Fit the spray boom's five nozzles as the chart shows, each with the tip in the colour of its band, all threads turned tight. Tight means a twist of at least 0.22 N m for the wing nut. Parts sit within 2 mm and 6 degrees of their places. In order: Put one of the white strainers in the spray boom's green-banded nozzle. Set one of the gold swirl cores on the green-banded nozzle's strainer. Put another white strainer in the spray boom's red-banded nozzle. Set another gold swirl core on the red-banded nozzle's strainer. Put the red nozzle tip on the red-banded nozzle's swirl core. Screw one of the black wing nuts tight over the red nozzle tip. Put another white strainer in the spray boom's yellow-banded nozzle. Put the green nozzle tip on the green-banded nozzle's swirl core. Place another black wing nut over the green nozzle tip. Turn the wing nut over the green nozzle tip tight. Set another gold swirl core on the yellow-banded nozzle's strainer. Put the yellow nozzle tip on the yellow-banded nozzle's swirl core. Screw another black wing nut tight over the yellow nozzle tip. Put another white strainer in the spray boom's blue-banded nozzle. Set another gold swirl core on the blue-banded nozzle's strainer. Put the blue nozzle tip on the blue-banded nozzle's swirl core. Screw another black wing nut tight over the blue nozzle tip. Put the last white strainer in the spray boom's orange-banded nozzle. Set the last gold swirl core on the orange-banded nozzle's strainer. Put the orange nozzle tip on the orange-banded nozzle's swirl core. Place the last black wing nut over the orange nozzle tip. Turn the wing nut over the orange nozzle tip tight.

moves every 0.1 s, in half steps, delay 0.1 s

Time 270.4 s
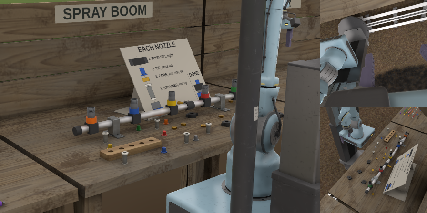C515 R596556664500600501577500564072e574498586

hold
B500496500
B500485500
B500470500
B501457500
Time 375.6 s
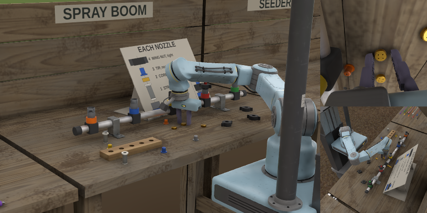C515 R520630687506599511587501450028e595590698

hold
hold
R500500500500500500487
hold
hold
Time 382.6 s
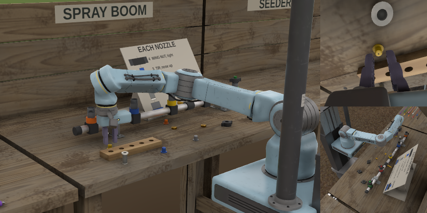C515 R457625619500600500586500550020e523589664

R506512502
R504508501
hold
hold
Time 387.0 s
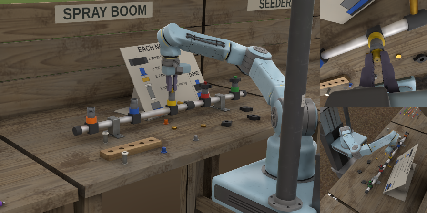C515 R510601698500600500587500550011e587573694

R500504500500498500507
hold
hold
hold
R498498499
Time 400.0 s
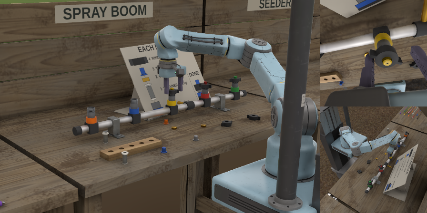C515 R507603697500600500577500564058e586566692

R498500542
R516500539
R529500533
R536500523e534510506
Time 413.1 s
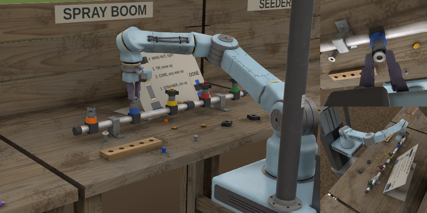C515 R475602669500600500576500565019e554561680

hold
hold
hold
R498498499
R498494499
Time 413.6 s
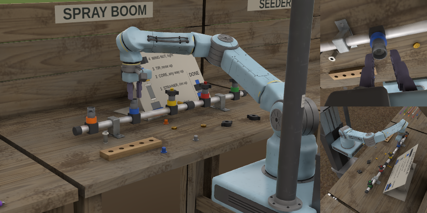C515 R475602669500600500576500565026e554561680

R506484500
R520476503
R550482509
R578496515e575488528
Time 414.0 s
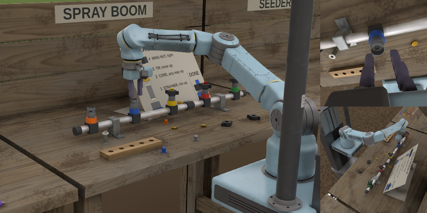C515 R476599669500600500576500565026e555559680

R597512519e593502537
R604522518e601510538
R606530518e604516535
R606534518e603520528
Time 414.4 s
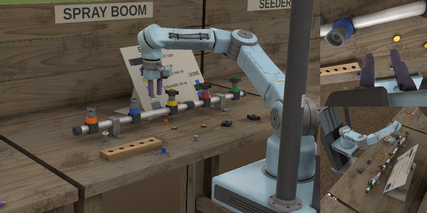C515 R496600672500600500576500564026e574558687

R604538518e602528523
R604540518e602530517
R600546518498500499500e602534512
R594550516e594544510
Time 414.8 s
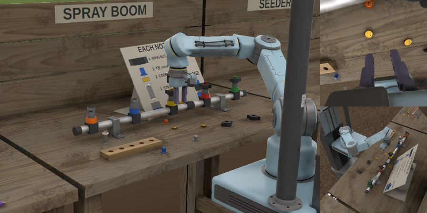C515 R515607675500600500576500564026e597564692

R578552513e576546506
R558550510e558544503
R534544506e533536503
R514532503e511526504
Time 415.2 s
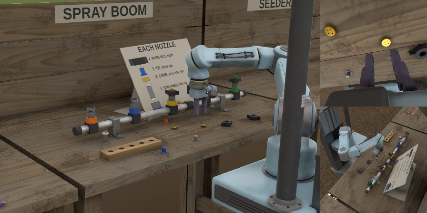C515 R535619679500600500577500564026e615573694

R504516501e501514503
hold
hold
hold
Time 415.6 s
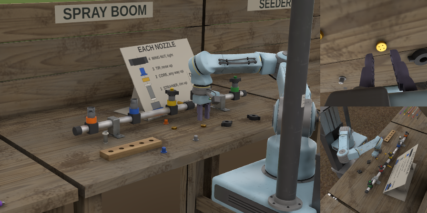C515 R537624679500600500577500564026e616577694

R502510501
R503520503
R503524503
R502524501
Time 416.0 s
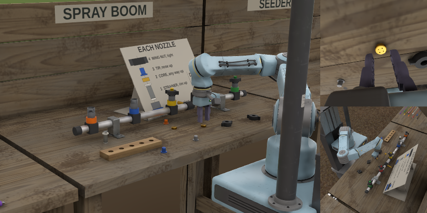C515 R538626679500600500577500564026e617579694

R502520501
R503514503
hold
R502502501
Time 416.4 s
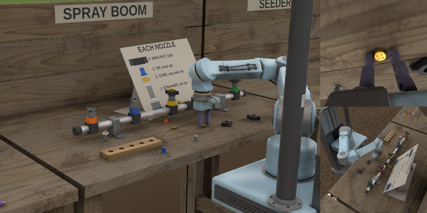C515 R538630680500600500577500564026e617582695

R500500500500500500489
hold
hold
hold
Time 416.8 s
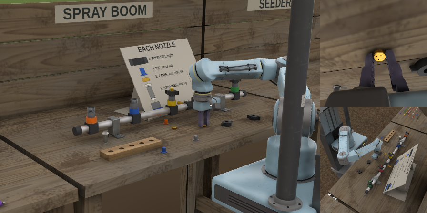C515 R538630680500600500577500564020e617582695

hold
R500500500500500500491
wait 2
R500498500
R498484499e498492499
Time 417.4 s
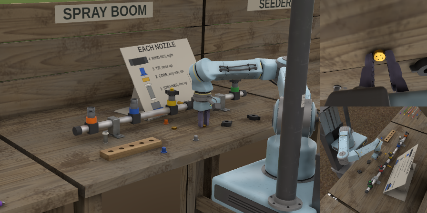C515 R538630680500600500577500564019e617582695

R494466498e492478497
R480446497e479454495
R463434496e462438493
R442430490e439440493
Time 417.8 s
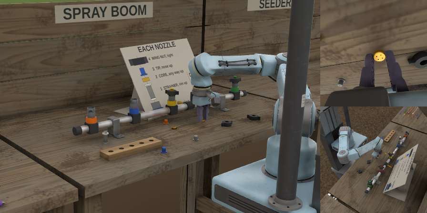C515 R537625680500600500577500564019e615577694

R426438487
R412446484
R410454483
R408460485e406468484
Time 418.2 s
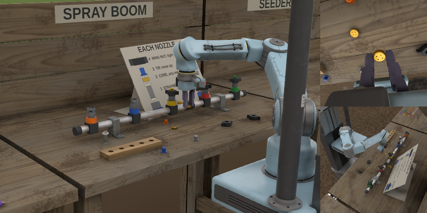C515 R521610677500600500576500565019e600564692

R404464483e402480483
R402466483502500501500e402482478
R404470483e404482473
R404472483e405488469
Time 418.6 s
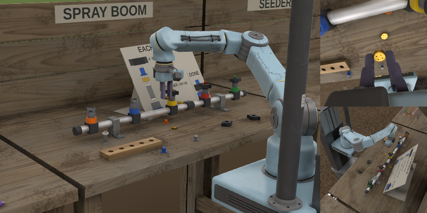C515 R501601673500600500576500565019e579559688

R406478484
R418486486
R433494487
R456504491
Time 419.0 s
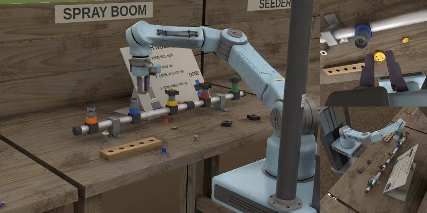C515 R481596670500600499576500565019e560556681

R476512496
R492510499
hold
R500500500
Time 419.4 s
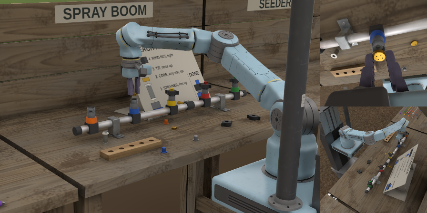C515 R474598669500600500576500565019e554558679

hold
R500502500
R500512500
R500520500
R500518500
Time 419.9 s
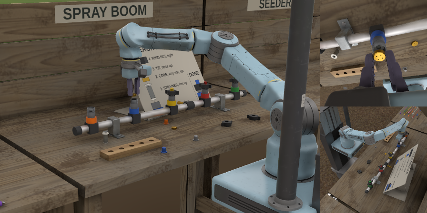C515 R474599669500600500576500565019e554558679

R502510501e498512506
R500506500
R500506500
hold
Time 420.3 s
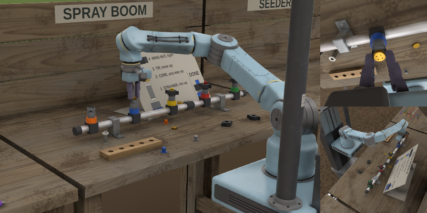C515 R475601669500600500576500565019e554561680

hold
hold
R500500500500500500510
R500500500500500500507
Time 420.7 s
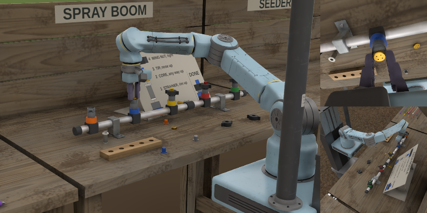C515 R475602669500600500576500565019e554561680

hold
hold
hold
R498500499
R497496497
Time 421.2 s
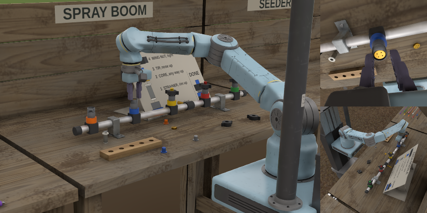C515 R475602669500600500576500565026e554561680

R501484492
R508474484500500500494
R521480459
R532494433e520476498
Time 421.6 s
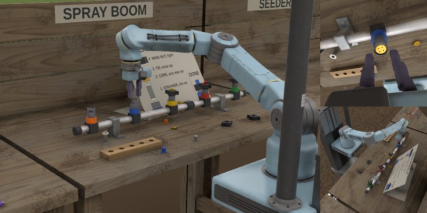C515 R475599667500600500576500565024e554558679

R541508413e519482500
R546520406e515486499
R546528404e509490499
R546532406e501492496
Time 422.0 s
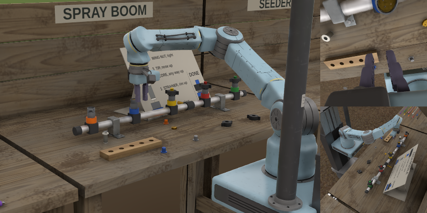C515 R483600650500600500576500565020e558554679

R543536407e494492494
R543540407e486496491
R543544409e478500490
R542548415e472506488
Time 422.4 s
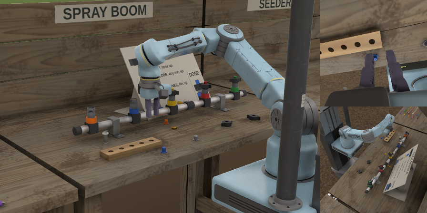C515 R492608630500600500576500564020e557552678

R535548430e470512489
R524548449e471518492
R512540470e477520498
R507530486e485518501
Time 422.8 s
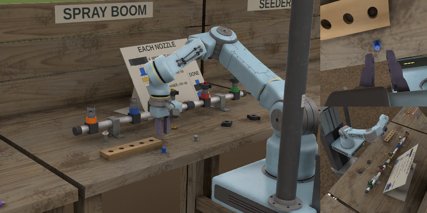C515 R499619614500600500577500564020e550555675

R504516495
hold
hold
hold
hold
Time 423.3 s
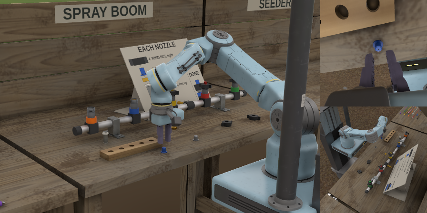C515 R500623613500600500576500564020e548557676

R499512502
R499524502
R502528501
R503524499
